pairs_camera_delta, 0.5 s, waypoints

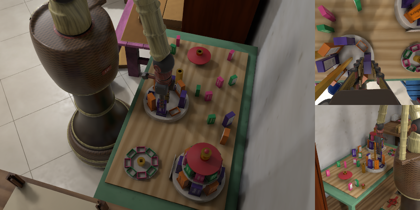R 26 -13 1300, 1 53 85, -28 81 -51, 23. Base. Camera 1986, 0 -54 -84

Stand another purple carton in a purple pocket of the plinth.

position x=+1 y=+5 z=+7 rotation rx=+0.0 ry=+0.4 rz=-0.2 grip=-1 | base forward=+0 left=+0 turn_left=+0.0
